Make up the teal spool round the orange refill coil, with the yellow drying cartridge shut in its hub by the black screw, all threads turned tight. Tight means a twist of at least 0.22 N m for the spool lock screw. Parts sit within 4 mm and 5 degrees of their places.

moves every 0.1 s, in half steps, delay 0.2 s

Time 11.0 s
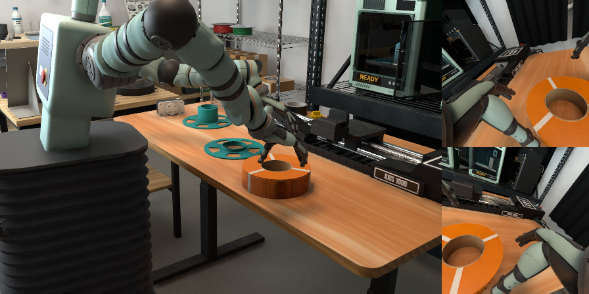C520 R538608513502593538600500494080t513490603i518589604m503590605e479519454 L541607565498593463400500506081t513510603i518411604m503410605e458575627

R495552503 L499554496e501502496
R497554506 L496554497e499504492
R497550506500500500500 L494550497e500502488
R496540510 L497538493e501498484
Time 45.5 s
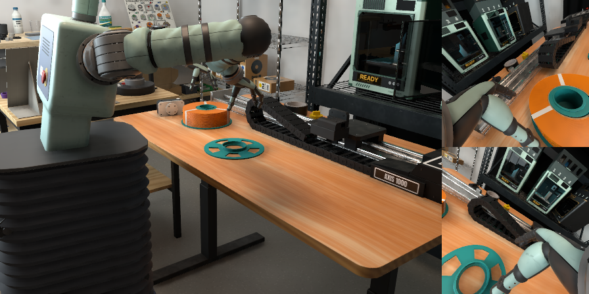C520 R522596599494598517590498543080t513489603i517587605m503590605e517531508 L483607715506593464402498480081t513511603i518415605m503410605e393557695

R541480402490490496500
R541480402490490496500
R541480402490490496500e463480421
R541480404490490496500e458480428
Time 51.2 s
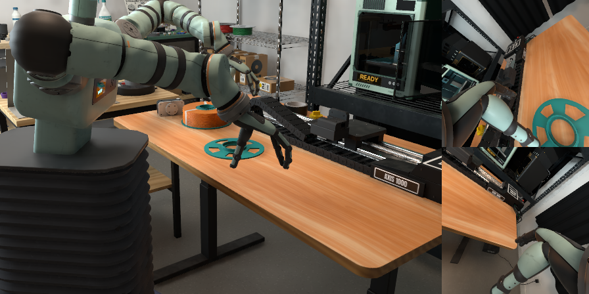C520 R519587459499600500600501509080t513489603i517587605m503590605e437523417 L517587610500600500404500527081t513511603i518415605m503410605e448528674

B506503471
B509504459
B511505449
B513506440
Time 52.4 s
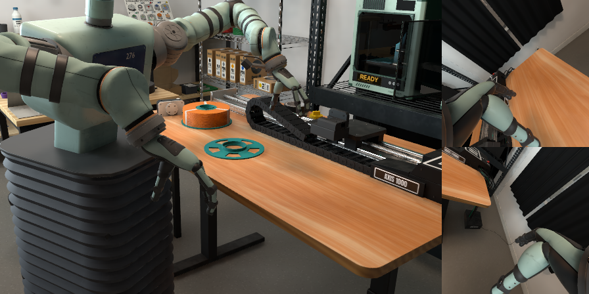C520 R483587417499600501593501464080t513489603i517587605m503590605e390523415 L548587553500600500426500567081t513511603i518415605m503410605e514528641

B506503470
B503502483
hold
hold
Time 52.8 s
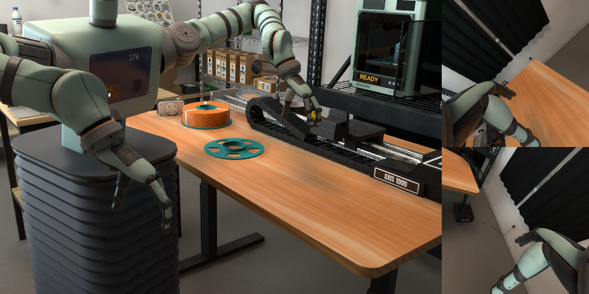C520 R469587408499600501588501452080t513489603i517587605m503590605e376523418 L551587535500600500435500576081t513511603i518415605m503410605e529528626

hold
hold
hold
Lm500501500
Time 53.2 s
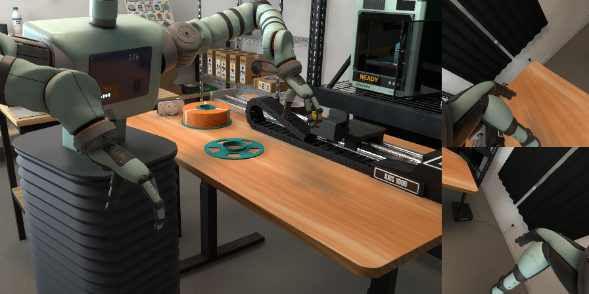C520 R468587408500600501587501451080t513489603i517587605m503590605e376523419 L551587534500600499436500577081t513511603i518415605m503410605e530528625

Li499496499m500510501
Li497496499m500537490
Li496497499m501549470
Li496499499m502539462
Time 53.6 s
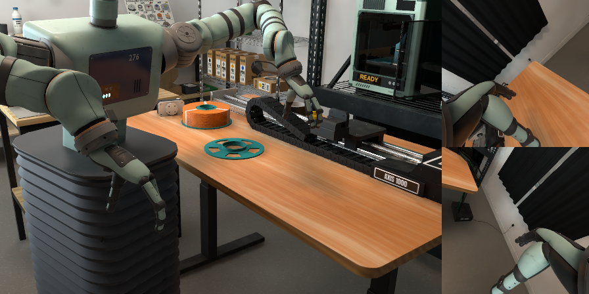C520 R468587408499600501587501451080t513489603i517587605m503590605e376523419 L551587534500600500436500577081t513511603i518414605m503412605e530528625

Lm502519470
hold
Lm500502494
Lm500500495
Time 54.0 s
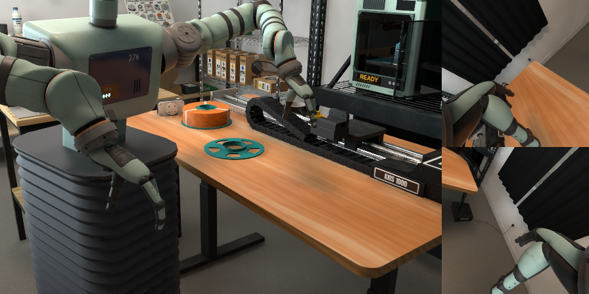C520 R468587408499600501587501451080t513489603i517587605m503590605e376523419 L551587534500600500436500577061t513510603i513411604m505462570e530528625

hold
hold
hold
hold
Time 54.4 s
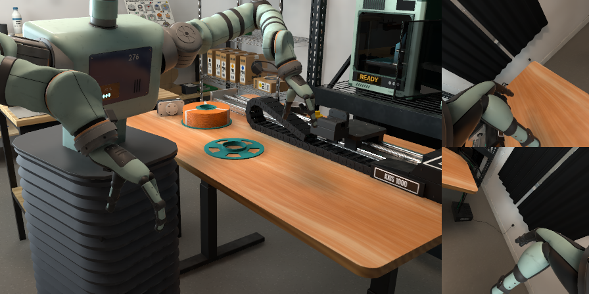C520 R468587408499600501587501451080t513489603i517587605m503590605e376523419 L551587534500600500436500577061t513511603i513411604m505463563e530528625

L503498517500492500500t500497501i500509502
L508498536498484500500t500492501i500514502
L511500553498476500500t500489501i500516501
L517500566498470498500t499488500i500512500
L520500574498466498500t499489500i500504500
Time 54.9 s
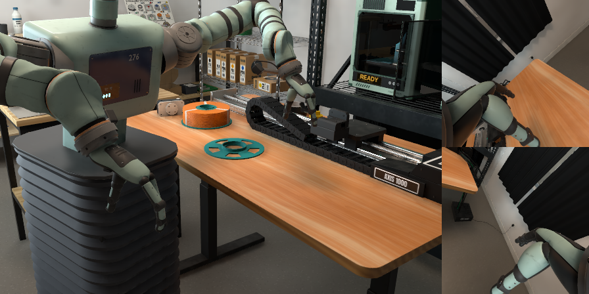C520 R468587408499600501587501451080t513489603i517587605m503590605e376523419 L552587537500600499432501573054t513508604i513419605m505463562e527525627

L519500578498464500500t500498500i500503500
L521500579498464500500t501488500i501514499m500500498
L521500579498464500500t500496500i500502500m500500501
L521500579498464500500t500488499i500509499m500500499
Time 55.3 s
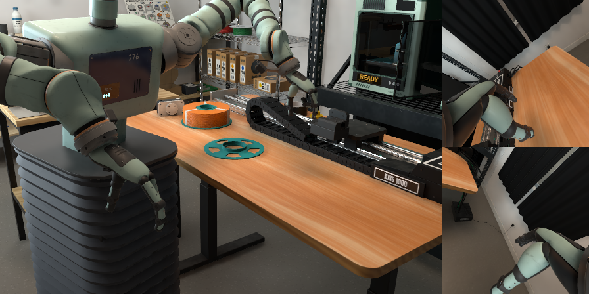C520 R468587408499600501587501451080t513489603i517587605m503590605e376523419 L557588553501600497415502553037t513495605i513429605m505463562e516513632

L521502579500464498500t499501500i499494500m500500501
L521502579500464498500t500502500i500495500
L521500577498464500500
L521500577498462500500e481492507
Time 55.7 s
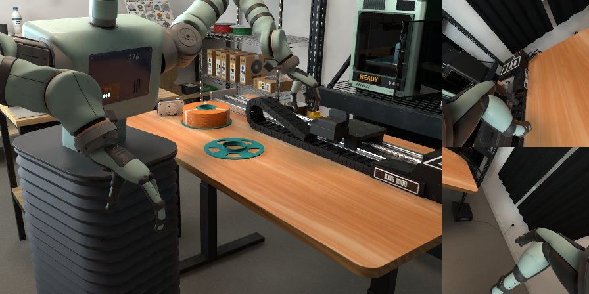C520 R468587408499600501587501451080t513489603i517587605m503590605e376523419 L562589570502600496404504528024t513487604i513437605m505463562e507505633

L521500577500464498500
L521500579500464498500
L519502578498464500500
L521500577498464498500
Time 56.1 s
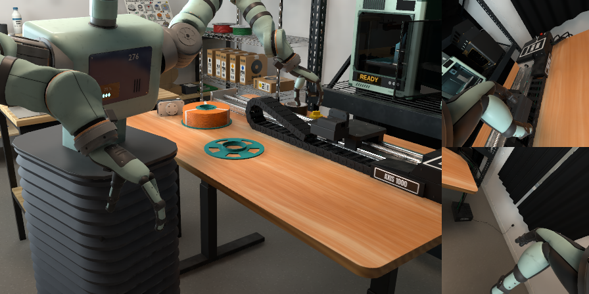C520 R468587408499600501587501451080t513489603i517587605m503590605e376523419 L567589587504600495400504500031t513490605i513431605m505463562e501502634

L521500577498462498500
L521500577498462500500
L521500577500464500500
L519500578500464498500
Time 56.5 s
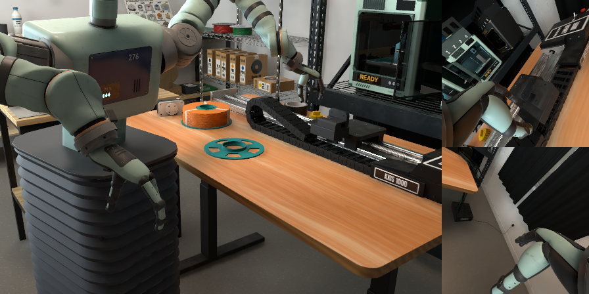C520 R468587408499600501587501451080t513489603i517587605m503590605e376523419 L572590605507600494404505472031t513491605i513431605m505463562e499500634

L519500576498464498500
L521500577498464498500
L521500577500464498500
L519502576500464500500e518518503
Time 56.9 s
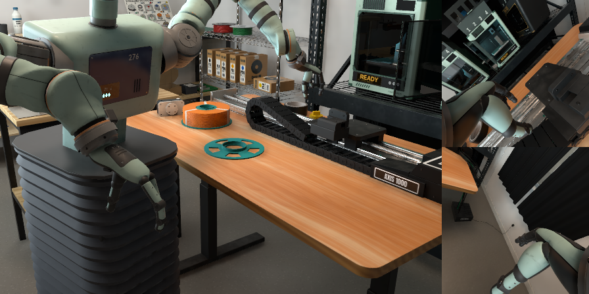C520 R468587408499600501587501451080t513489603i517587605m503590605e376523419 L577591622509599495416504446031t513491605i513431605m505463562e501500633

L521504577498464500500
L522510573498464498500
L518516572500464498500
L518522570498464498500
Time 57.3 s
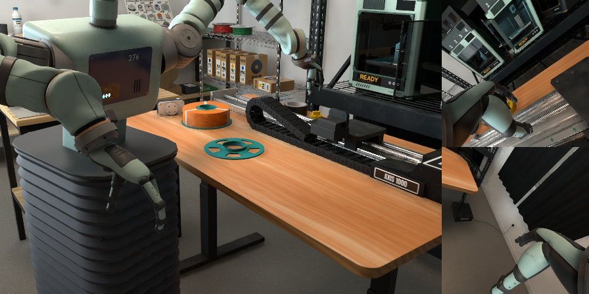C520 R468587408499600501587501451080t513489603i517587605m503590605e376523419 L582592639510599496434503425031t513491605i513431605m505463562e504503633

L519526568498464498500
L519530568500464500500
L519534568500464500500
L519534568498464498500
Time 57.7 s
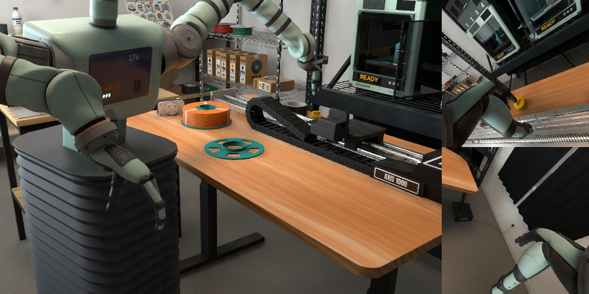C520 R468587408499600501587501451080t513489603i517587605m503590605e376523419 L587597655512599497458502409031t513491605i513431605m505463562e512510633

L519532568498464498500
L517532564500464498500
L516530560500468498500
L513522545500476498500
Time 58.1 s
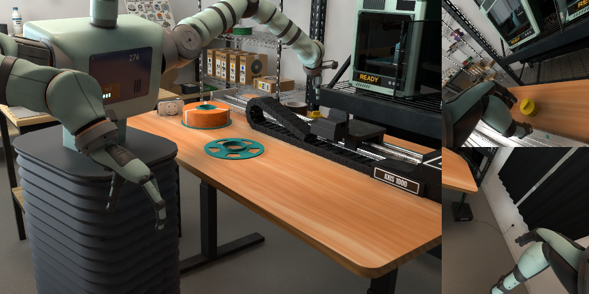C520 R468587408499600501587501451080t513489603i517587605m503590605e376523419 L592605671513599498485500401031t513491605i513431605m505463562e521522633

L507514528500484498500
L502506514
hold
hold
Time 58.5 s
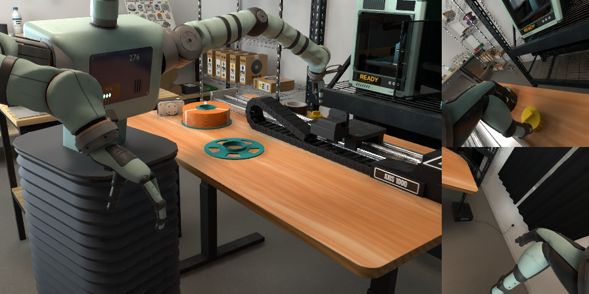C520 R468587408499600501587501451080t513489603i517587605m503590605e376523419 L595611681514599500504500400031t513491605i513431605m505463562e527535631

hold
L498496500500498500500
hold
L495500503t500494500i500505500
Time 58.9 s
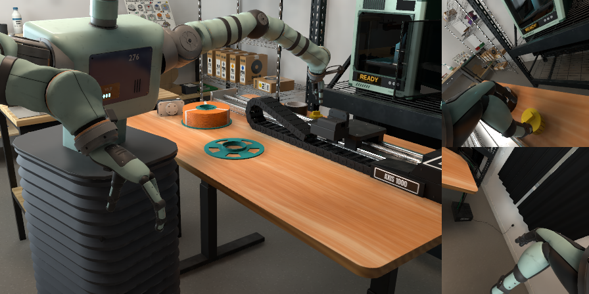C520 R468587408499600501587501451080t513489603i517587605m503590605e376523419 L595611682514599501505500400031t513491605i513431605m505463562e527536631

L492508511500498500500
L490518510500496500500i500505500
L495532505t500496500i500505500
L498538502t500496500i500505500
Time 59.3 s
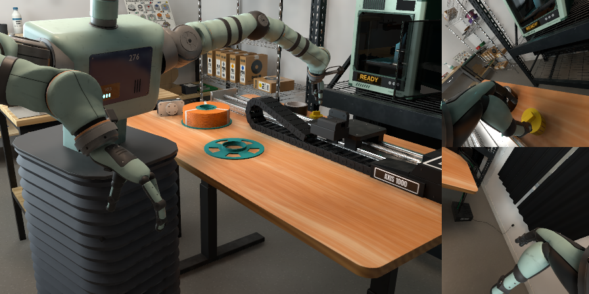C520 R468587408499600501587501451080t513489603i517587605m503590605e376523419 L594613683514599501506500400026t513487605i513434605m505463562e528538631

L498532500t500496500i500505500
L498524500t500496500i500505500
L496518499t500496500i500504500
L496510499t500496500i500505500
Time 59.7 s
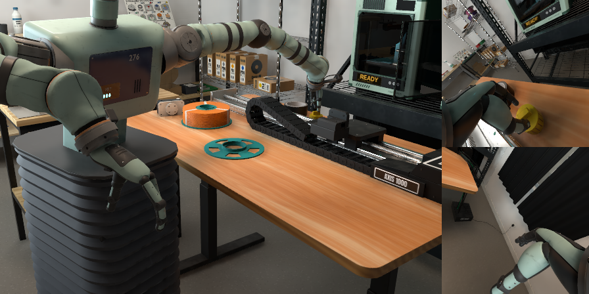C520 R468587408499600501587501451080t513489603i517587605m503590605e376523419 L594621683514599501507500400019t513483605i513439605m505463562e529544630

Lt500495500i500505500
Lt500495500i500505500
L498496500t500495500i500505500
Lt499495500i500505500
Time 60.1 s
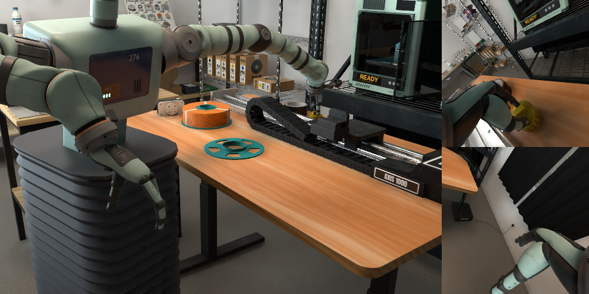C520 R468587408499600501587501451080t513489603i517587605m503590605e376523419 L594624683514599501507500400012t513478605i513445605m505463562e529547629

Lt499495500i500505500
Lt499495500
Lt500497499i500503499
Lt501493497i501507497m500500498
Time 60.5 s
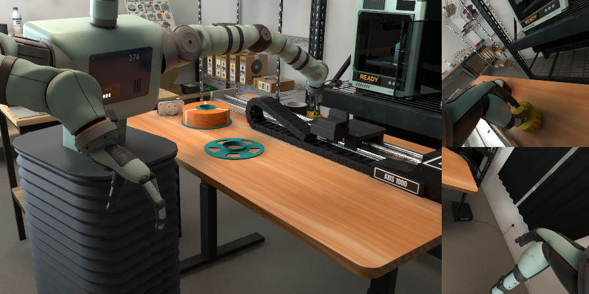C520 R468587408499600501587501451080t513489603i517587605m503590605e376523419 L594624683514599501507500400004t513473605i513450606m505463562e530547629

Lt501490496i502511496m500500497
hold
Lt501489497m500500497
Lm500500497
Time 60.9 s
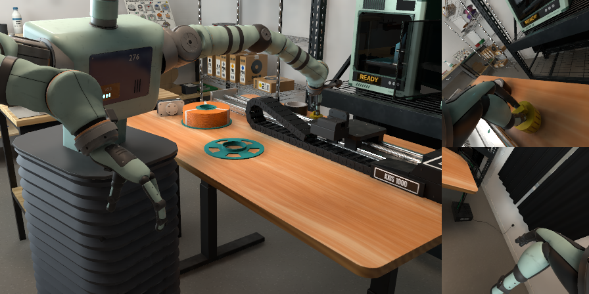C520 R468587408499600501587501451080t513489603i517587605m503590605e376523419 L594624683514599501507500400002t513471604i513451605m505463561e530547629

hold
hold
Lm500500497
hold
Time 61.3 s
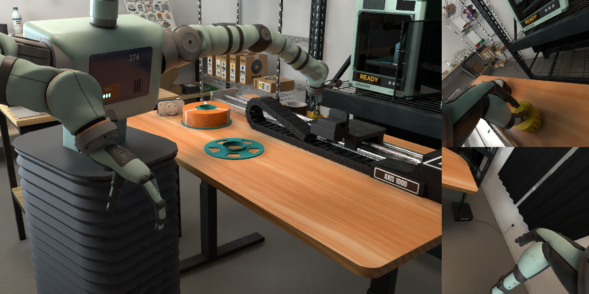C520 R468587408499600501587501451080t513489603i517587605m503590605e376523419 L594624683514599501507500400001t513471604i513451605m505463557e530547629

L498496498
Lm500500498
hold
hold
L498474500
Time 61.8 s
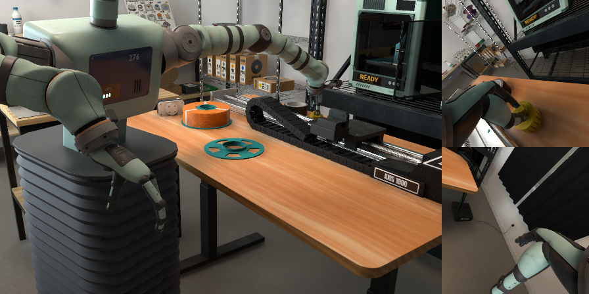C520 R468587408499600501587501451080t513489603i517587605m503590605e376523419 L594624683514599501507500400001t513471604i513451605m505463554e530547629

L496450499
L495428495
L496410487500502500500
L494410466500512500500
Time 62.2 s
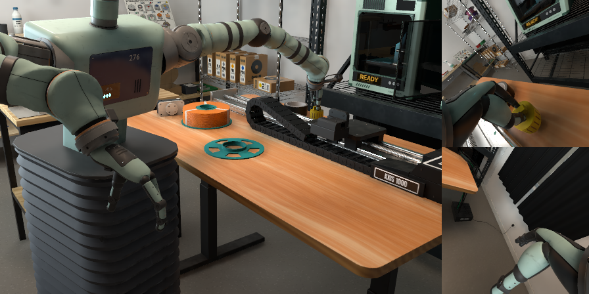C520 R468587408499600501587501451080t513489603i517587605m503590605e376523419 L594618683514599501507500400001t513471604i513451605m505463554e529543630

L492420442500522500500
L491432423500530500500
L489442411498532502500
L490448407498532502500e458448507
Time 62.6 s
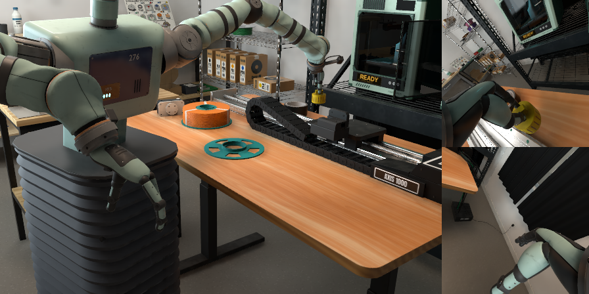C520 R468587408499600501587501451080t513489603i517587605m503590605e376523419 L593600674515599500496501400001t513471604i514451605m505463553e522525632

L490450407498534502500
L490454407498534500500
L488460403498534500500
L489472399498534502500
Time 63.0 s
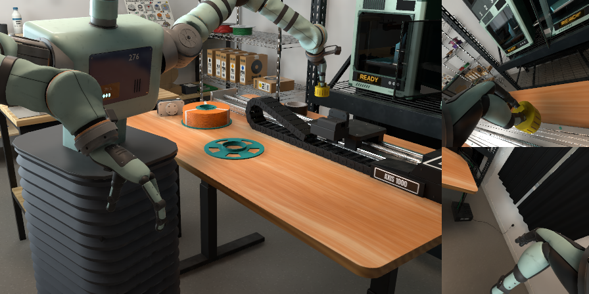C520 R468587408499600501587501451080t513489603i517587605m503590605e376523419 L591589653514599497471501404001t513471604i514451605m505463553e513512634

L489486397500534502500t502490497m500499499
L490494395500534500500
L490496395498534500500
L490496395498534502500
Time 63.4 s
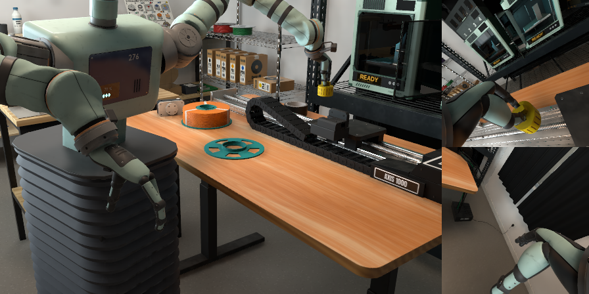C520 R468587408499600501587501451080t513489603i517587605m503590605e376523419 L589584631512599494447502415002t513471604i514451605m505462553e508506633

L489498397498534502500e514518502
L489498401498534500500e518522503
L490498407498530500500
L492498430498522502500
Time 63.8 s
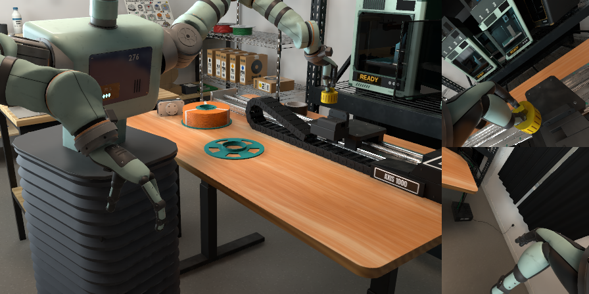C520 R468587408499600501587501451080t513489603i517587605m503590605e376523419 L587584608510599491427501431002t513471604i514451605m505462553e509508633

L494498452498516502500
L496496477
L497496493
hold
